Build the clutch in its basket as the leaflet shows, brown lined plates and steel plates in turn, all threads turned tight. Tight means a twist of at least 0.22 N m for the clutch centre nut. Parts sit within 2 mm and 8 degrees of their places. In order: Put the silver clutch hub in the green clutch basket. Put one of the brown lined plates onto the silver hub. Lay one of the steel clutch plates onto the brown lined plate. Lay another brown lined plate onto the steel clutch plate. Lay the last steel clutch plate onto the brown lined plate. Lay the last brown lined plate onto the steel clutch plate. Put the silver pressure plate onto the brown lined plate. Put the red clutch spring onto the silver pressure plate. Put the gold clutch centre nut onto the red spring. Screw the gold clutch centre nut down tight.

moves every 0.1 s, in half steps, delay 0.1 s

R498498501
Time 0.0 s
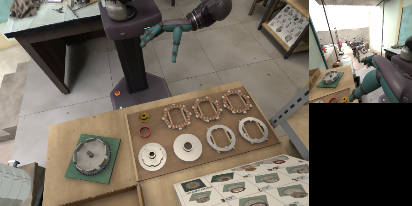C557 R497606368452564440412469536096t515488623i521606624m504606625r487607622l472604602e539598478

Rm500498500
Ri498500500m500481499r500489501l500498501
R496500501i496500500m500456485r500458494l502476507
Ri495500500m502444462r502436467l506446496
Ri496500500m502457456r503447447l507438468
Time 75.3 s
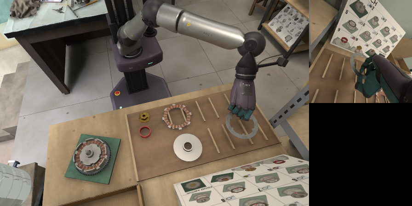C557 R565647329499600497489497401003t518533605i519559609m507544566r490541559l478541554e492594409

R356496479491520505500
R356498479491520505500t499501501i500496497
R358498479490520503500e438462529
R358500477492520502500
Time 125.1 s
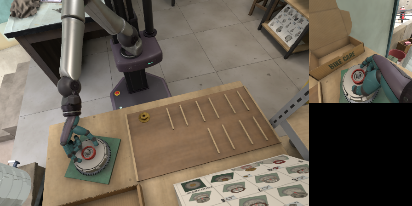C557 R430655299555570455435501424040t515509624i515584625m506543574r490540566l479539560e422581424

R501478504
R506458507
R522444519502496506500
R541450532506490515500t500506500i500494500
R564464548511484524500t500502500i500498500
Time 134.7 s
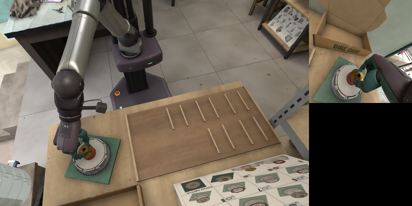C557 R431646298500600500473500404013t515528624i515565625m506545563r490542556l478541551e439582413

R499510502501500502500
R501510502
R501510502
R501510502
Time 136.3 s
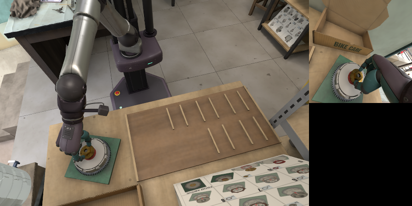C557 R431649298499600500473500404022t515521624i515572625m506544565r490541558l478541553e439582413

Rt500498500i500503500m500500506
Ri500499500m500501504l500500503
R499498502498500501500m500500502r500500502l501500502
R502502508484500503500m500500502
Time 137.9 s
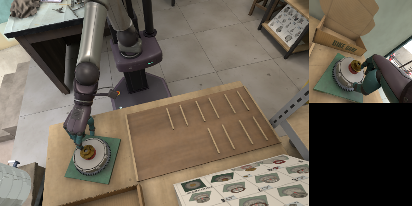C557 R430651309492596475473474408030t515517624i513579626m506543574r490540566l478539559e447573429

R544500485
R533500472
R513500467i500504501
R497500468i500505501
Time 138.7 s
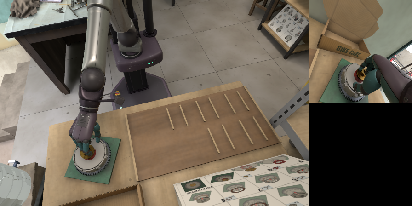C557 R436651302493597475474474407027t515517624i517574625m507543574r490540566l478539559e449575424

R463498517
R473498529i498500500
R487500535i499497500
R501498533i499496500
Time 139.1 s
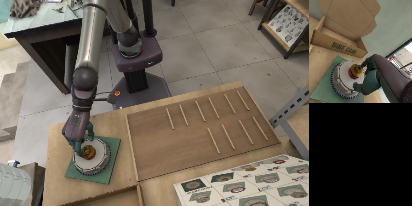C557 R430651304493597475474474407031t515517624i514582626m506543574r490540566l478539559e446575425

R513500532i500494500
R526498524i501491500
R536498515i502489500
R542500500i503488499e510500499
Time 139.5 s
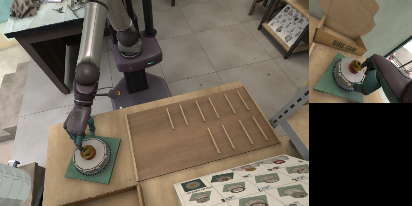C557 R430651309492597475473474407031t515517624i513583626m507543574r490540566l478539559e447573429

R546500485i503490499
R544502471i503493499
R523502464i501502501
R499502467i500505501
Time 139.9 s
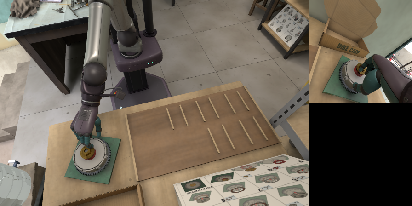C557 R437651307493596475473474407024t515517624i516567624m507543574r490540566l478539559e449573428

R485500471i500506501
R474500481i500507501
R464502490i499509501
R459500504i498509501
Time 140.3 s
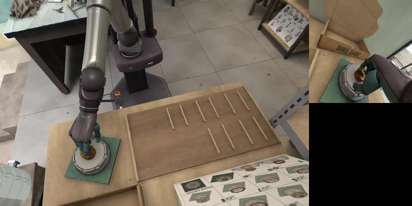C557 R436651302493597475474474407026t515517624i517571625m507543574r490540566l478539559e448575424

R459500516i498507500
R470500527i498501500
R485500536i498497499
R500498535i498494500
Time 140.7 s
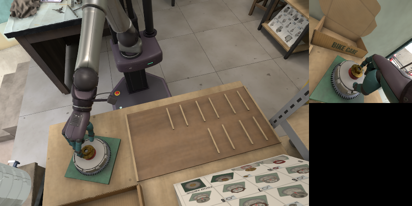C557 R430652304493597475474474407032t515517624i515584626m507543574r490540566l478539559e445575424

R514498533i499493500
R528498523i501492500
R535498513i502490500
R541500498i502489499
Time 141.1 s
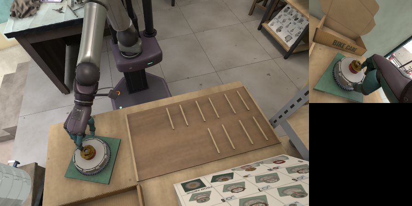C557 R430652309492597475473474407031t515517624i513581625m507543574r490540566l478539559e447573429

R546500485i502491499
R542500471i502496500
R519500465i501504501
R497502468i501506501
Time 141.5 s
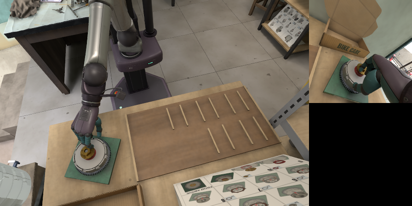C557 R437652307493597475473474407024t515517624i516569624m507543574r490540566l478539559e450573428

R483500472i500506501
R472500481i499508501
R464500490i498508501
R459500504i498508500
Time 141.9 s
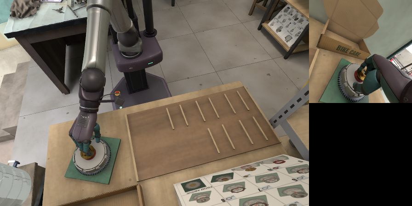C557 R436652302493597475474474407027t515517624i517573625m507543574r490540566l478539559e448575423

R463500517
R473500529i498500500
R485500536i498496500
R504498534i499496500
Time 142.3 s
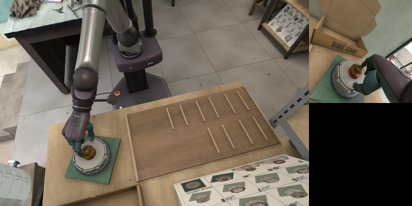C557 R430652304493597475474474407031t515517624i514582625m506543574r490540566l478539559e445575424

R515498531i500494500
R526498524i502492500
R536498515i502490500
R542498500i503490499
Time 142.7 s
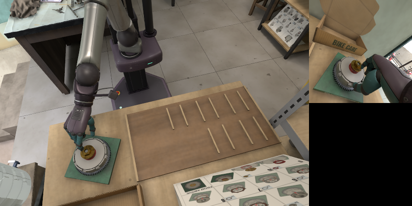C557 R430652309492597475473474407031t515517624i513581626m507543574r490540566l478539559e447573428

R546500485i503492499
R540500472
R517502466i501504501
R497502468i500506501
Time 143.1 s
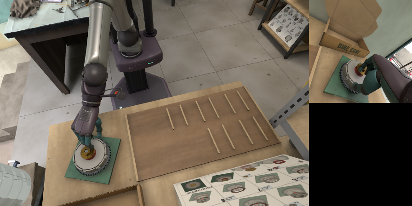C557 R437652307493597475473474407025t515517624i516569624m507543574r490540566l478539559e450574428

R485500471i499506501
R472500481i499507501
R466500489i498508501
R468500497i498508501
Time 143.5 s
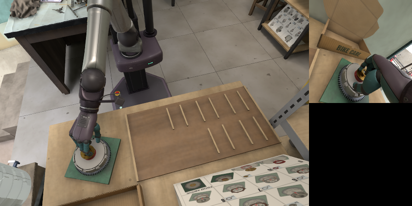C557 R436652302493597475474474407026t515517624i517573625m506543574r490540566l478539559e449575423

hold
Ri498501500
Ri499498500
Ri499497500
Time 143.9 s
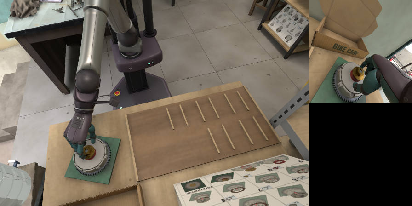C557 R432652301493597475474474407030t515517624i514581626m506543574r490540566l478539559e446576423

Ri500496500
hold
Ri501495499
R502500501
Ri501494499
hold
Ri501494500
Ri502493500
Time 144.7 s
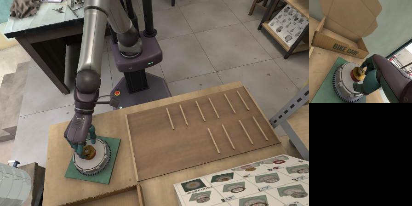C557 R432652301493597475474474407030t515517624i514579625m507543574r490540566l478539559e447576422

hold
R498498507i502492499
R487498514
R484496523i501492499
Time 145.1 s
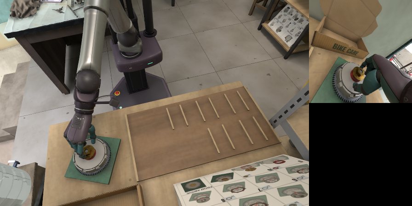C557 R432652301493597475474474407029t515517624i515579625m507543574r490540566l478539559e447576422

R485498534i501491499
R496498537
R507498538i501488499
R524498531i501487499
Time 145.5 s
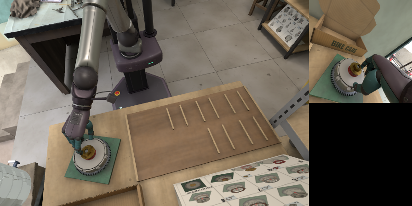C557 R429652306493597475473474407030t515517624i514580625m506543574r490540566l478539559e446575426

R535498521i502488499
R542498507
R540498493
R530500481i501502501
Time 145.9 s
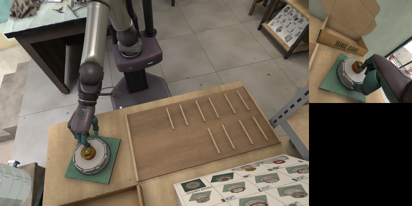C557 R434652309493597475473474407024t515517624i516567624m507543574r490540566l478539559e449573429

R519500472i500504501
R506500469i500506501
R491500469i500506501e482512474
R478500475i499507501
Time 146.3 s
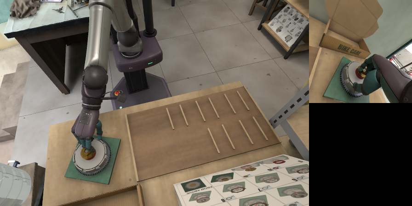C557 R438652304493597475474474407024t515517624i516569625m507543574r490540566l478539559e450574426

R465500481i499508501
R458500491i498509500
R454500507
R461498524i498503500
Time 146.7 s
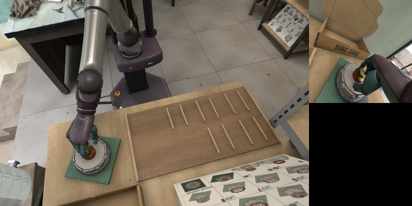C557 R433652301493597475474474407029t515517624i516579626m506543574r490540566l478539559e446576422

R475496536i499500500
R493498542i500497500
R510498541
R525498534i501495500
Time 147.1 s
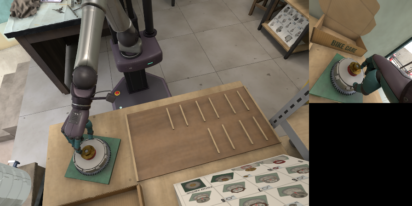C557 R429652306493597475474474407030t515517624i514579625m506543574r490540566l478539559e445575426

R538498522i501495500
R539494514t499504501i501494500
R533482505500496500500t500501500i502498500
R518476499502488499500t500506500i502496500m500500499r500500499l501500499
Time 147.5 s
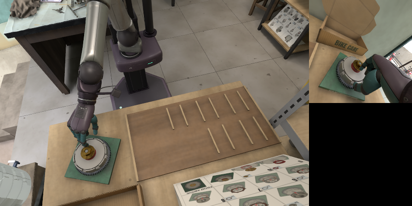C557 R434652310493597475473474407025t515518624i514573625m507543574r490540566l478539559e448573430

R503474495507476502500t500510499i501492499m500500497r500500497l501500497
R495480489511466501500
R493486483513458502500t500498500i500502500m500500501r500500501l500500501
R492490479513456500500i499506501l500500502
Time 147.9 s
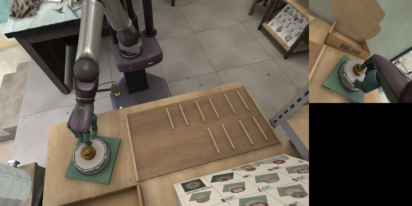C557 R435648309495597478486478403013t515527624i516567625m507543572r490540563l479539557e443573431

R491492478511456501500
R491492478511456501500r500500501l500500501
R492492479511456501500
R492492479511456503500
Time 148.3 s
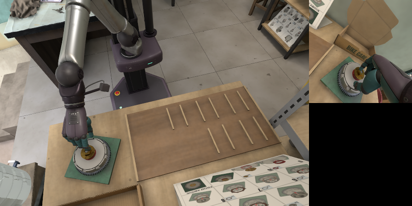C557 R434647305499599485512485402023t515520624i515573626m507543574r490540566l479539559e429578426

R492494479511456503500
R493494477511456503500
R493496477513456500500
R494498479513456500500
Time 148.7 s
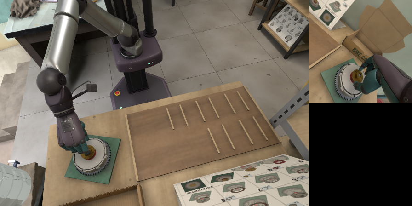C557 R433646301500600492537492407023t515520624i515573626m507543574r490540566l479539559e418586419

R494502481513456502500
R496508485511464503500
R497516490507474502500
R499518498
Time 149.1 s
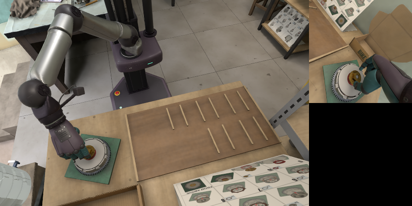C557 R432647298500600499558499419023t515520624i515573626m507543574r490540566l479539559e413596409

hold
hold
R501500502
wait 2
R501498502500518500500
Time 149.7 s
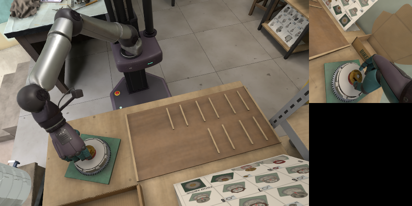C557 R432649298500600500561500421023t515520624i515573626m507543574r490540566l479539559e412598406

R501498502500534500500
R501498504500550500500e523460529
R501498504500550500500
R499502502500536500500
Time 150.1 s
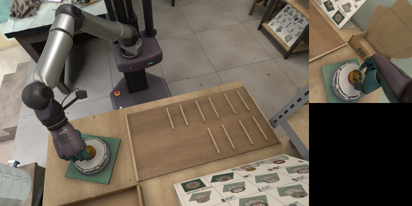C557 R432649298500600500548500412023t515520624i515573626m507543574r490540566l479539559e415595409

R499506502
R499508502498506501500
hold
hold
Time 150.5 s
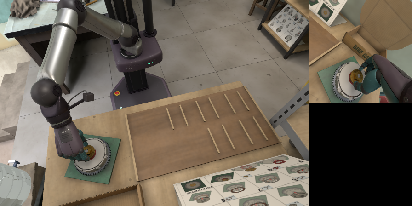C557 R431650298500600500534500406023t515520624i515573626m507543574r490540566l479539559e417591411

R501498502500500500500t500505500i500494500
hold
Rt500505500i500494500
Rt500501500i500498499
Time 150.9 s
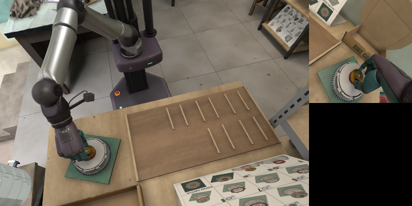C557 R431651298500600500533500406018t515523624i515570626m507543574r490540566l479539559e417591411

Rt501510498i502487497m500500499r500500499l500500499
Rt502522494i504476492m500500497r500500497l500500497
Rt503531489i505468487l501500497
Rm500500497r500500497
Rm500500497r500500497l501501498
Rm500500497l501501498
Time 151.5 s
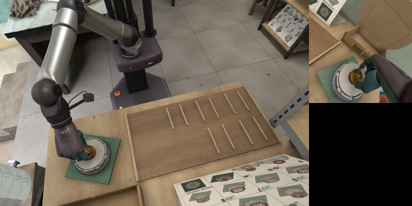C557 R431651298500600499533499406017t513524624i520569626m507543571r490540563l479539556e417591411

Rm500500497r500500497l500500498
Ri498469487m500500497r500500497l500500498
hold
Rt507523493i498475491m500500501r500501500l501500500
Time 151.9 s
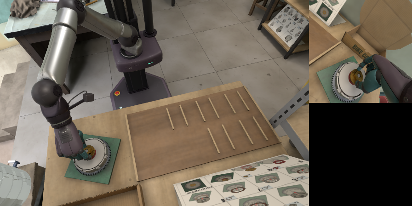C557 R431651298501600499533499406016t510525624i521568626m507544567r490540560l479540554e417591412

R499496502t505509499i497497499m500500507r500500507l500499506
Rt506521495i500485495m500500505r500501505l500499504
Rt506532490i501474491m500501500r499501501l500500501
Rt506536487i504470488m500500497r500500497
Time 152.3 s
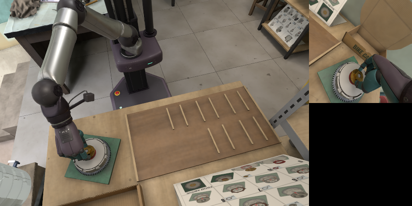C557 R431651298500600500534500406017t512525624i516570626m507543572r490540564l479539557e417591411

Rm500500497r500500497l501501498
Rm500500497r500500497l501501498
Rm500500497l500501498
Rm500500497r500500497l500500498
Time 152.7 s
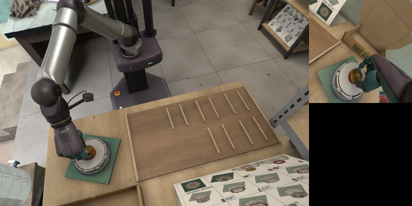C557 R431651298500600499533499406015t510526625i522569626m507544568r490541561l479540555e417591411

Rm500500497r500501497l500500498
hold
hold
Rt508534487m500501498r499501499l500501499
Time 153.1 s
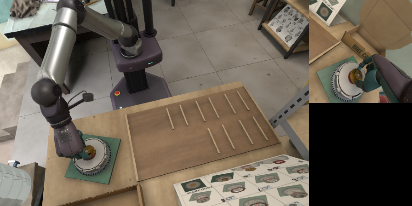C557 R431651298500600499533499406015t510527625i522569626m507544564r490542557l479540552e417591412

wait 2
R505496503500522500500
R505496503502544499500
R505498503502562501500r500501499l500501499
R505498503502566501500
